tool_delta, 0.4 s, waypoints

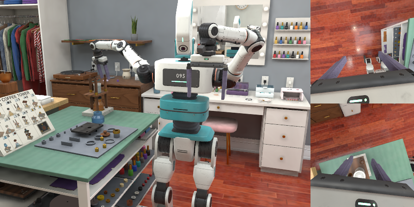R -385 380 2248, 20 96 22, 72 1 -69, 72. L 208 279 1195, 0 100 0, -95 0 32, 128. Base. Camera 654, 0 25 97, 100 0 0

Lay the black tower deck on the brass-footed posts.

R502503435501500499554 L500499500 B499500500
